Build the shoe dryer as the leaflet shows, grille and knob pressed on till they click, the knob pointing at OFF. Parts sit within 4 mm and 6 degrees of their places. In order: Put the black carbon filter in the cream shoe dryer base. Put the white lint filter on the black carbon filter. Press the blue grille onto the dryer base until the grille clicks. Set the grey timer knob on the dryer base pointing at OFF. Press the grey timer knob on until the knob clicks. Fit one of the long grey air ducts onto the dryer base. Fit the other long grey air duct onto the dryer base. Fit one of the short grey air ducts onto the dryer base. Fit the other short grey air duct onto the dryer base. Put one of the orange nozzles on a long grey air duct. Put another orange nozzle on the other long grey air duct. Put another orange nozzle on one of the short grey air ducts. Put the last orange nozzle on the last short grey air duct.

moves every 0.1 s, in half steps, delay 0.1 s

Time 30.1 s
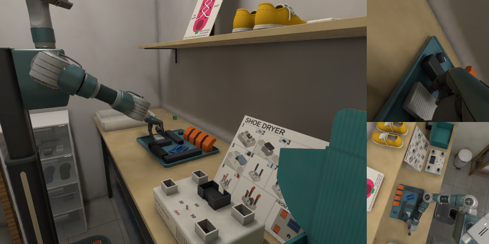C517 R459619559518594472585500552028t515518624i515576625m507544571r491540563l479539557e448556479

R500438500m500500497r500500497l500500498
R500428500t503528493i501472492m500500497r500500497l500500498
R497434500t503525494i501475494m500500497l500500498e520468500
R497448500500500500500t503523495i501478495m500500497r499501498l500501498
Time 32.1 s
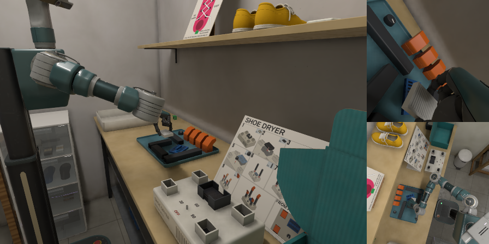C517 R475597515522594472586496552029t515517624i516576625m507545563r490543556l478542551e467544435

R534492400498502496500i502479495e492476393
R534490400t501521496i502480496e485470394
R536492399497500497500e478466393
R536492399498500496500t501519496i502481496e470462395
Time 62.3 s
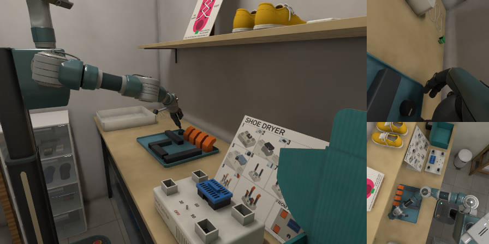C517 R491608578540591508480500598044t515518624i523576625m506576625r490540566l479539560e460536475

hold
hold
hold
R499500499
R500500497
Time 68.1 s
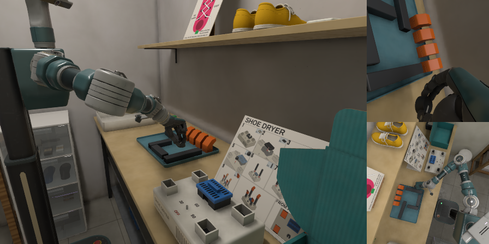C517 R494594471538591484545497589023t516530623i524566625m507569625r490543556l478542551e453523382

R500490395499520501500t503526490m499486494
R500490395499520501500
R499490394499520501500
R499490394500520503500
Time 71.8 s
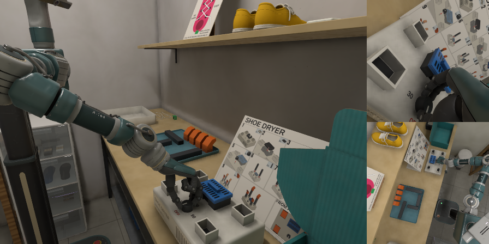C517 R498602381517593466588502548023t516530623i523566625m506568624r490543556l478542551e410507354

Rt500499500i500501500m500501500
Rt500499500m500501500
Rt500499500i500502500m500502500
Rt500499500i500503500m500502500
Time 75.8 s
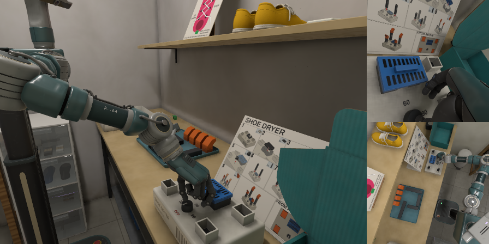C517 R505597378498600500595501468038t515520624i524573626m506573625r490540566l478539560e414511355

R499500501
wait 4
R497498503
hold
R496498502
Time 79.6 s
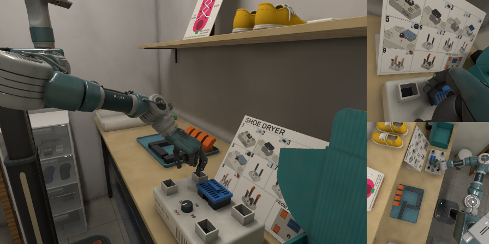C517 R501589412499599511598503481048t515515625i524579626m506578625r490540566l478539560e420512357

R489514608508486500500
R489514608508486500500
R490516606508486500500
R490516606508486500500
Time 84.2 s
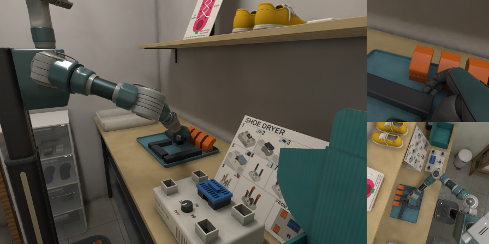C517 R492617536479588542589500545043t515518625i524576626m506576625r490540566l478539560e468541429

Rt500504500i500495500m500495500
Rt500501500i500498500m500495500
Rt501517496i499491498m500493498r500500499l501500499
Rt503535488i498483495m500485494r500500497l501500497
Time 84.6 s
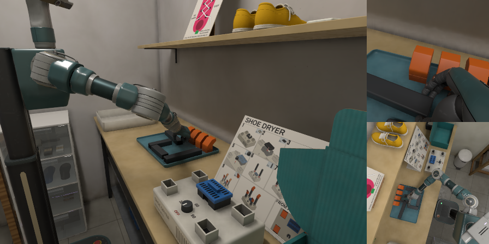C517 R492617536479588542589500545035t515520625i524571626m506570626r490540566l478539560e468541429

R497496500t505544480i497478492m499481491
R497478500t504540483i498479493m499482492r500500497
R499456501t504539484i498478493m499481492r500500497l501500497e510468496
R497438503t503536486i498478494m500481493e513456493
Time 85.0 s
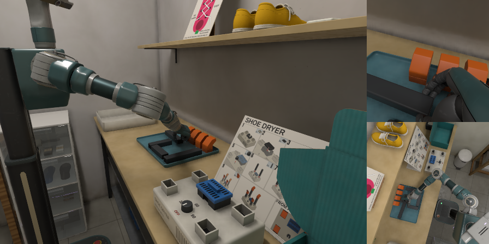C517 R492614536479588542589500545032t515524624i523571625m506570625r490540563l479539557e469540429

R497428503501498501500t503531489i498482495m500484494r500500497e511454488
R497434500t502525492i498486496m500488496r500501497l500500498e508458486
R497448500500500500500t502518495i499489497m499491497l500500498e507466493
R497472500t501514497i499492498m499493498r500501497l500500498
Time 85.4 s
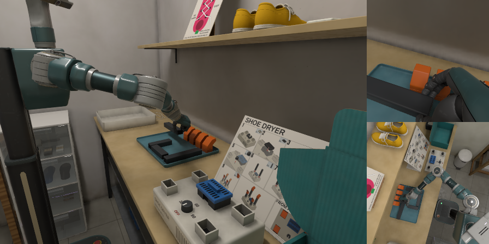C517 R492600536478588543589500546032t515523624i524570626m507570625r490540559l479539554e471531427

Rt501512498i500493499m499495499l500501498
R497498500t501515497i499492498m500493498r499501498
Rt502523494i499488497m500490497
Rt503528492i498486496m500488496r499502499l500501500
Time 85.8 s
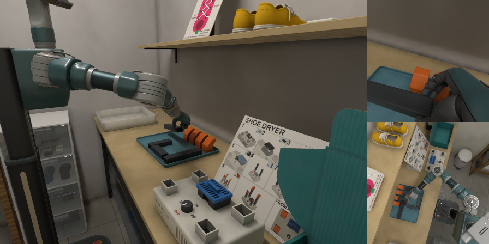C517 R492598536478588542589500546033t515522624i524570626m506570625r490541556l479540552e471528426

Rt503530491i498485496m500487496
R500490489500496494500t504531490m499487495l500501499
R505478466498490487500t504530491
R510464443494484480500t503528491m499487496
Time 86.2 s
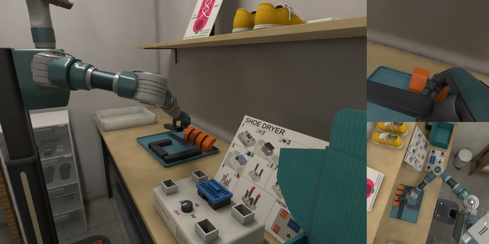C517 R492597534480589542588498547032t515523624i523570626m506570625r490543556l478541551e471528425

R512456426492480473500e493452435
R512452418492478470500t503526493i499487497m500489497e485450423
R512450415491478469500t503524493
R511452416489476471500t502523494i499488497m500490497
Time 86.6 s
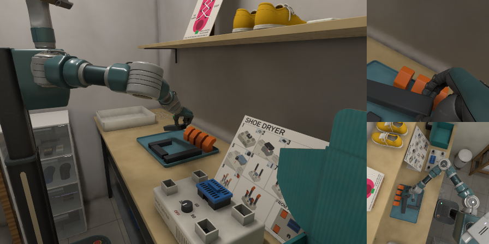C517 R496588518492593535578484560033t515523624i524570626m506570625r490543556l478541551e469519411

R509452418489476471500t502520495i499489497m500491497
R509452418489476471500t502518496i499490498m500492498
R509454418489478471500t502517496e459458430
R508454419489478471500i499491498m500493498
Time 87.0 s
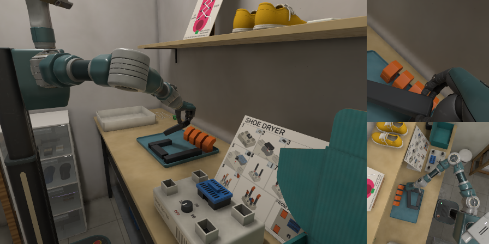C517 R500578499508596527562473574033t515522625i524570626m506570625r490543556l478541551e462511394

R508454422489476471500e449478432
R508454422489476471500e443498432
R509456423489476471500t502519495i499490497m499492497e440510435
R508458425489476471500e439520439
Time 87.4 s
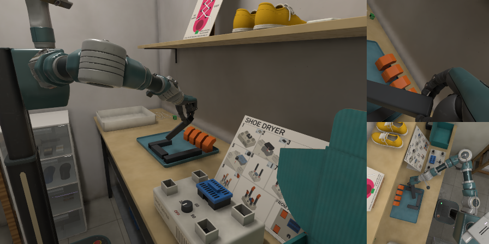C517 R503568482525594523541468585033t515522624i524570626m507570625r490543556l478541551e451506379

R507460426488476469500t502520495i499489497m499491497e439524445
R505462428488474469500t503526492i498487496m500489496
R505464428489474471500t504532489i498484495m500486495
R505464428489476471500i498483495
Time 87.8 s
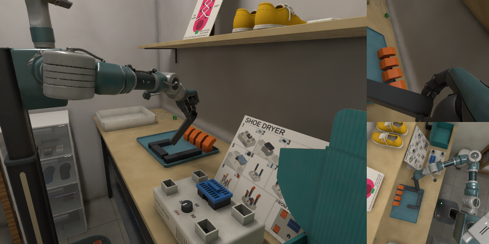C517 R506559465541588523518468593033t515522624i524570625m506570625r490543556l478541551e438511367

R502466428489476471500t504533488m499485494
R501470429489474471500m499485495
R501474429489474471500t503531490i498484496m499486495
R500476428489474471500t503528491i498485496m500487496e456530483
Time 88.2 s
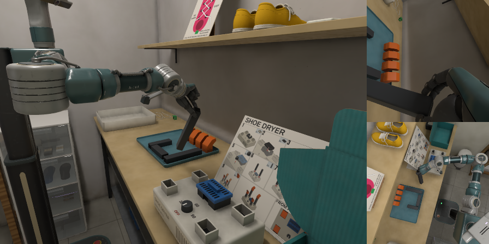C517 R508552450555579526494473596032t516523624i524570625m506570625r490543556l478541551e426515360

R498478426489476471500t503525493i498486497m500489497e454536484
R497484425489476471500t502521494i498488497m500490497
R497488422489474471500t502518495i499489497m499491497
R495490421489474471500t502516497i499490498m499492498
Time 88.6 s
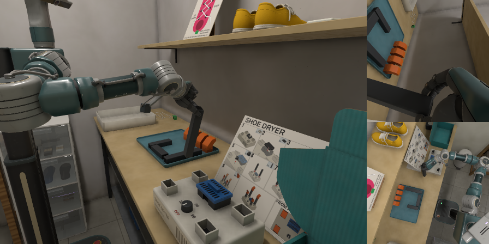C517 R508548434566568532472484595033t516523624i524570626m507570625r490543556l478541551e416522356

R495494421489476471500
R494504431489478473500t502523494i498488497m500490497
R493516446491484480500t502525493i498487497
R495520468494490489500t502523494i499488497
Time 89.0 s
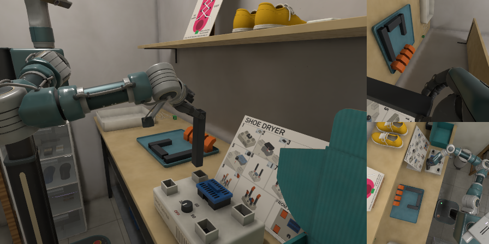C517 R508547418573556540454498589033t516522625i524570626m506570626r490543556l478541551e410528355

Rt501521494i499489497m500491497
Rt501520495
R499498501m499492497
hold
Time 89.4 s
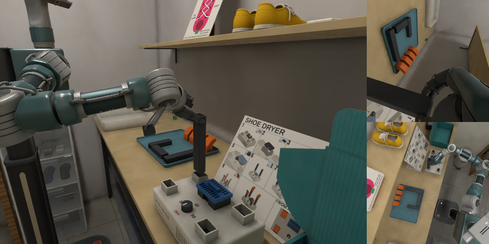C517 R508549415573555541451500587033t516522625i524570625m507570626r490543556l478541551e409529355

R499500501t502522494m499491497
R502502504497502500500t502523493i499488497
R503506506494502500500t502524493m500490496
R499508504t502525493i498487497m500489496
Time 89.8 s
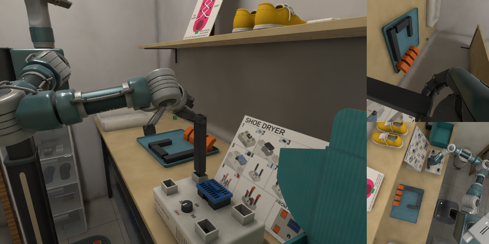C517 R508550415573555539452502588033t516522624i524570625m506570625r490543556l478541551e409529355

R497510503t502526492i498486497
R497510500t502527492m499488496
R497512500
R496516502t502525492m500489496
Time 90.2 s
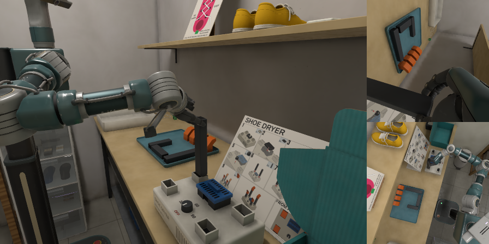C517 R509552415573556539452503588032t516523624i524570626m506570625r490543556l478541551e409528355

R497524503t503524494i499487497m500490497e499510501
R499530501t504522494i499488497
R501532501i499489497m500491497
R501524501t506521495i499490498m500492498
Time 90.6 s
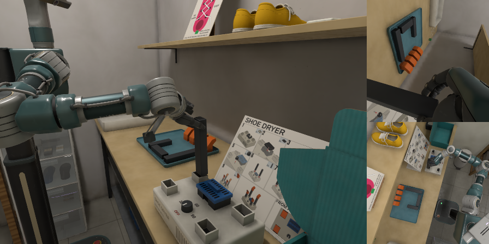C517 R508556415574555539452502588033t513522624i524569626m506570625r490543556l478541551e409530355

R500518503
R500516503t506524494i499488497m500491497
Rm500490497
Rt506523494i499489497m500491497
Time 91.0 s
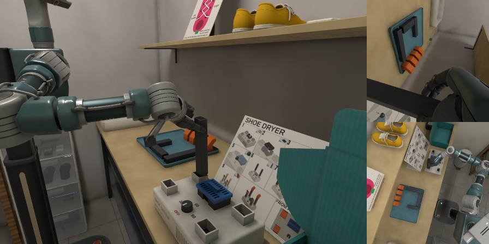C517 R508558415574555539452502588033t513522624i523569626m506570625r490543556l478541551e409530355

R500512503i499489497
Rt507524493m500490497
Rt507527492i499487497m500489497
R500508503t508530491i499486496m500488496
R500498503t508532490i498485496m500487496
R500490503
R500482503t506530491i498485496
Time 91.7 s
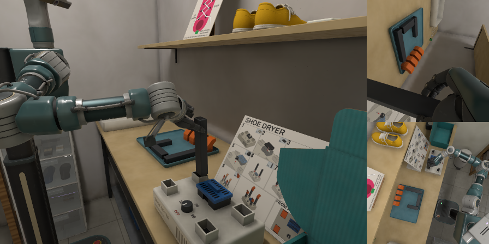C517 R508557415574555539452502588032t515522624i524569625m506569625r490543556l478541551e409530355

R497482503t504527492i499485496m499489496
R496488504t502524494i499487497m499491497
Rt501521494i499489497m499493497
Rt501518496i499490498m500494498
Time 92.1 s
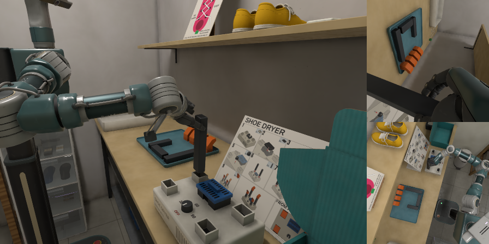C517 R508555415573556539452502588032t518522625i524570626m506569625r490543556l478541551e409529355

Rt500516496i499491498m500495498
R497494500499500499500t500519496i499489498m500493498
R497484500494498497500t501522494i498487497m499492497
R496478502491496497500t501524493i498486496m499490496
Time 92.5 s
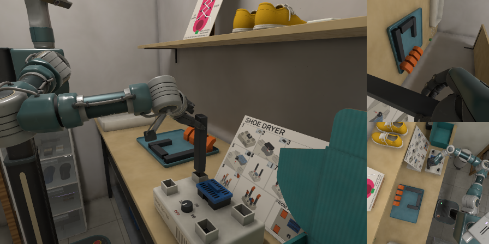C517 R509554415574556539452503588033t517522624i524571626m506570625r490543556l478541551e409529355

R494476503490496499500
R496484502493498499500m500490497
R496496502t502528491i499485496m500489496
R496506502t502530490i499484496m500488496
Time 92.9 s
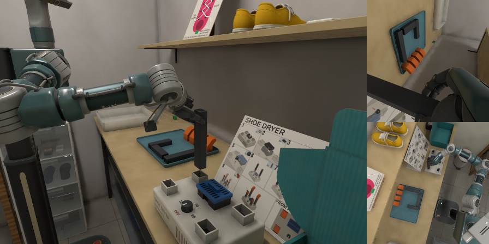C517 R508550415573557537450509586033t517522624i523570626m506569625r490543556l478541551e410528355

R497512500
R499514501t502529491
R497518503t501527492
R497518503t501524493i498486496m499489496
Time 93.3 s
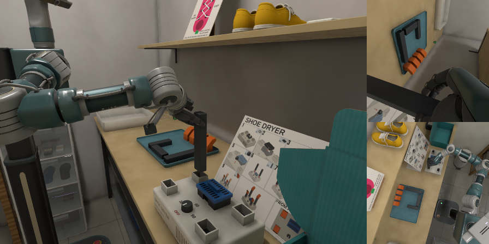C517 R508553415573557537450509586032t517523624i524571626m506570625r490543556l478541551e410528355

R496520502t501521494i498488497m500491497
R497518500t501518495i498489497m500492497
R497514500t501518496m500493498
R499510501t501519495
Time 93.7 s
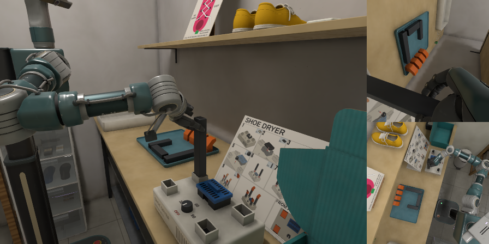C517 R508557415574557537450509586033t516522624i524570626m506570625r490543556l478541551e409528355

R499512501t503528492i499485497m499489497
R500512500t504533489i499484496m499486495
Rt505535488i498482495m500485495
Rt506533489i498482495
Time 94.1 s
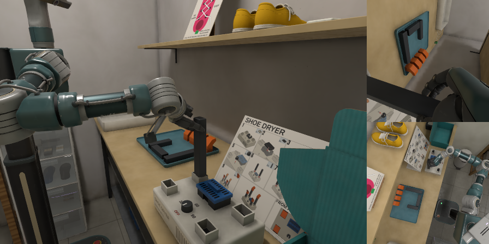C517 R508558416574556537450509586032t514523624i523570626m505570625r490543556l478541551e409528355

Rt506532489i498483495m500486495
Rt506529491i499484496m500487496
R501500499t506526492i499486496m500489496
R501484499t506524494i499487497m500490497
R501478501497500500500t504522494i499488497
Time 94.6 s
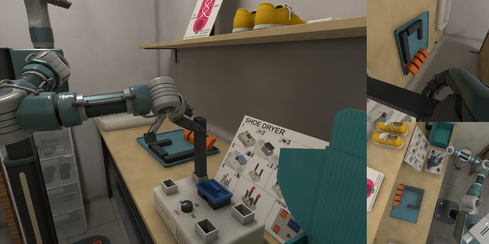C517 R508557415574557537450509586032t515523624i523570626m506570625r490543556l478541551e409528355

Rt502521494m499491497
R496492504t501520495m499492498
Rt501521494m500492497
R496498502t502526493i499486497m500489497
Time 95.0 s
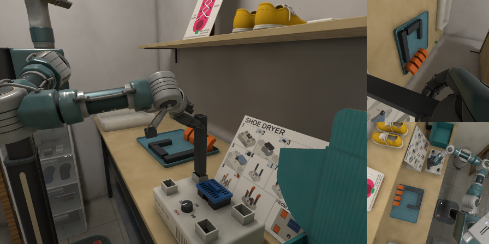C517 R508555415574557537450510586033t516522624i524570626m506570625r490543556l478541551e409528355

Rt502526492i499486496m500489496
Rt502527492i498485496m499488496
R496498502t502526492i498485496m499489496
hold
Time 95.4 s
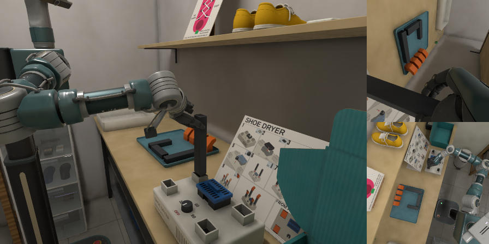C517 R508555415574557537450510586032t516523624i524570626m506570625r490543556l478541551e409528355

hold
hold
R497490500504498501500
R497482500507496501500t502525493i499486496
R499490501
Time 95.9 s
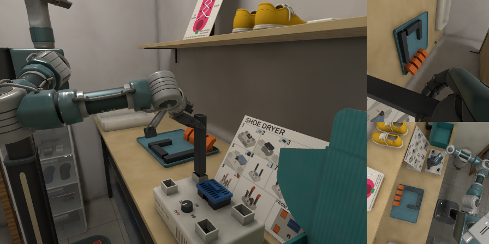C517 R508554415573557538449508586032t516523624i524570626m506570625r490543556l478541551e409528355

R499504501503500500500
R499512501
R497512500500500500500t501524494i498487497m500490497
R497514503
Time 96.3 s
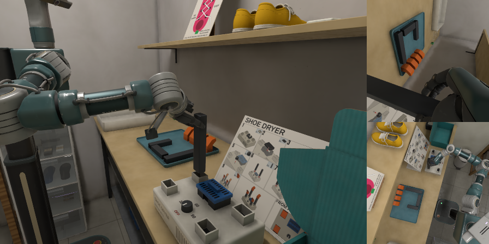C517 R508554415572556540448506586033t516523624i524570625m506570625r490543556l478541551e410528355

R497518503e503510503
R496520502
R497518500t502521494i499488497m500491497
R497516500t502520495
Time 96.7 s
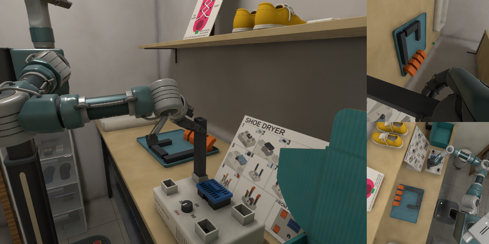C517 R508558415572556540448506585033t515523625i524570626m506570626r490543556l478541551e409529355

R499512501t502519495i499489497m500492497
R497510503t501520495
R496506502m499491497
Rt502523493i498487497m499490496
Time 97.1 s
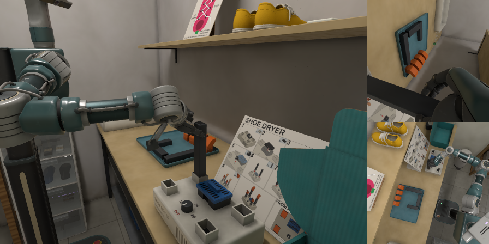C517 R508561415572556540448506585033t516522625i524570625m507570625r490543556l478541551e409529355

Rt502525492i498486496m499489496
R499498501t502526492
Rt502529491i498484496m500487496
Rt503532489i498482495m500486495
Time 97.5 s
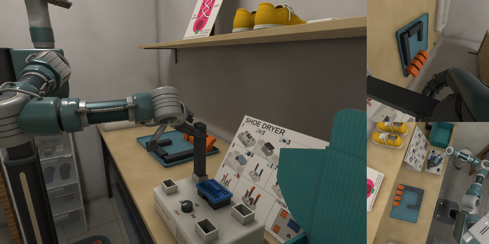C517 R508562415572556540448506585032t516523624i524570625m506570625r490543556l478541551e409529355

hold
R496502502t503530490i498483496
R497508500t502529491i498484496m499487496
R497512500t502527492i498485496m499488496
R499510501t502524493i498487496m499490496
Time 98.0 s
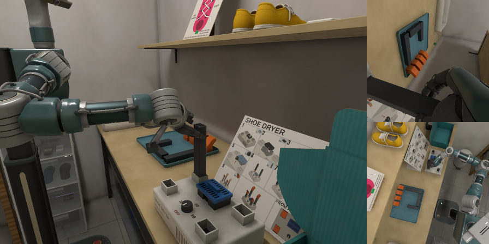C517 R508563415572556540448506585032t516523624i524570626m507570625r490543556l478541551e409530355

R497506503t501520495i499488497m499491497
Rt501518496i499489498m499492498
Rt502520495
Rt502521494m500491497
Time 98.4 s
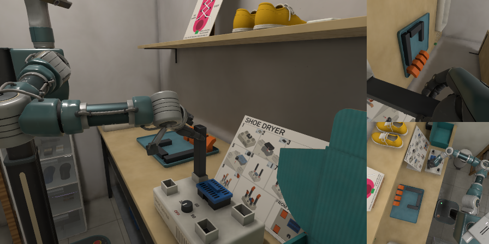C517 R508564415573556540448506585033t515522625i524570626m506570625r490543556l478541551e409530355

Ri499489497
Rt501511498i499494499m500496499
R499502501t500499500i500499500m499500500
Rt500499500i500501500m500501500
Rt500499500i500502500m500502500
Rt500499500i500503500m500503500
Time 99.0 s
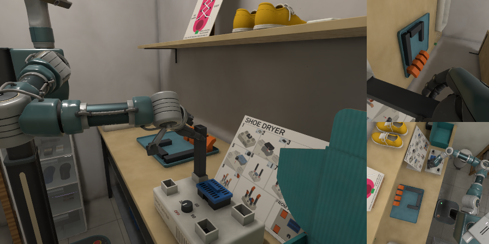C517 R508564415572556540448506585036t515520625i524571626m505570626r490543556l478541551e409530355

Rt500498500i500503500m500503500
Rt500494500i500507500m500507500r500499504l500499503
Rt500495500i500505500
Rt500497500r500498507l501498506
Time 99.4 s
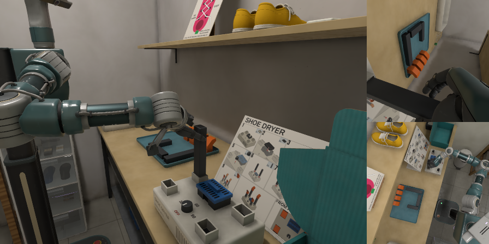C517 R508565415572556540448506585045t515516625i524577626m506576626r490542558l478541552e409530355

Rm501501500l501499503
R486494498r500500503
R466484490r500500502l500500502
R446494501497502503500r500500502l500500503
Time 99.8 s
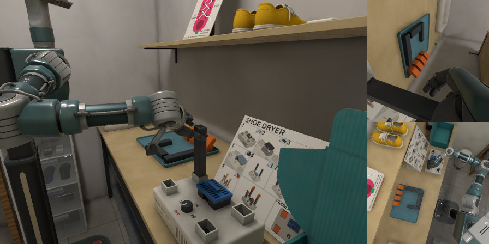C517 R506564415572556540448506585049t515515624i524578626m506579626r490541563l478539556e409530355

R436522530497502506500t500501500l500500502
R441542557497502509500r500500502l501500502
R452552573497502511500
R468552583496502513500
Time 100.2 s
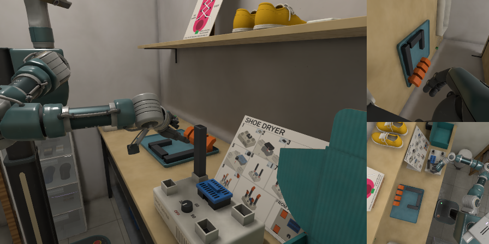C517 R494569422570560538450505586049t515515625i524578626m507579626r490541566l479539559e400532354

R481550590496500510500
R490546592496498510500e572458508
R494546594497500509500e594438517
R498546595496500507500e607438530
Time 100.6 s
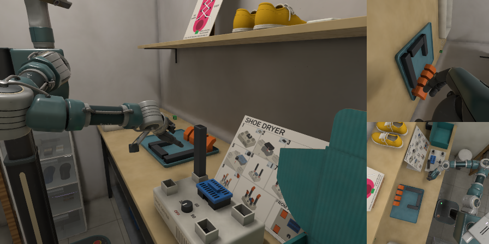C517 R490580440565567536449504586048t515515625i524578626m507579626r490541566l479539560e409525354

R501544595496498507500e611454542
R502542596496498507500e607470555
R502544593497500506500
R501544595499500507500
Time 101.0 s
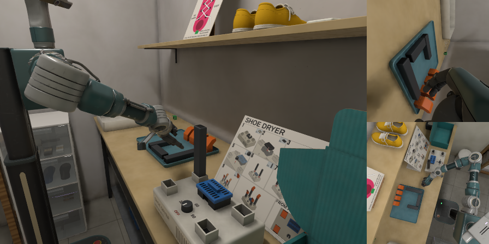C517 R491591461561572534449503586048t515515625i524578626m507579626r490541566l479539560e433514364

R501544595499500507500
R502542593499500507500
R505542593497500509500
R504538583499500507500
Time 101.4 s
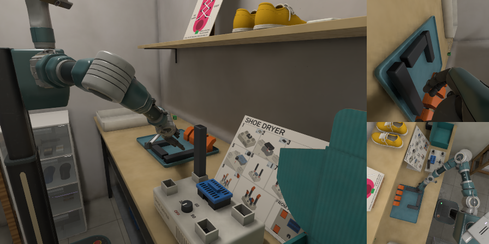C517 R492601480557576532449502586048t515515625i524578626m507579626r490541566l479539560e454513381

R503530566500500506500
R500518541500500503500
R499504518
hold
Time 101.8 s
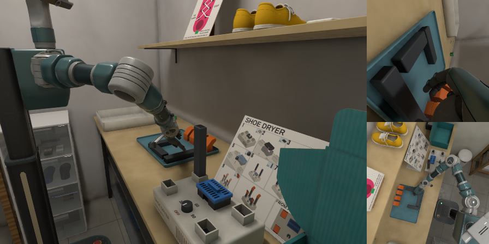C517 R493607493554578532449500586048t515515625i524578626m507579626r490541566l479539560e463517395

hold
hold
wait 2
R497498500
R499498499
